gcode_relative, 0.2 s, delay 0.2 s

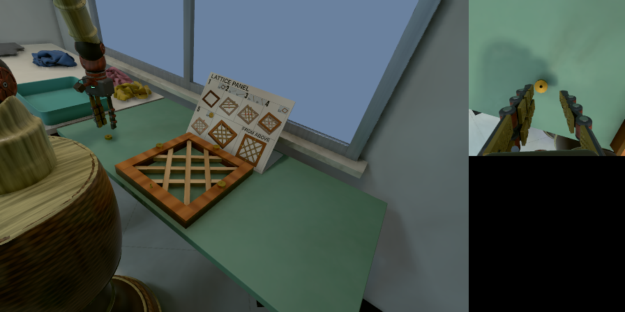R 414 277 83, 0 -1 -100, 27 -96 1, 42. Base. Camera -67 -546 567, 73 37 -57, 52 -85 12

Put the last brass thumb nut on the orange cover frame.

G91 G1 X-0.4 Y0.2 Z-4.3
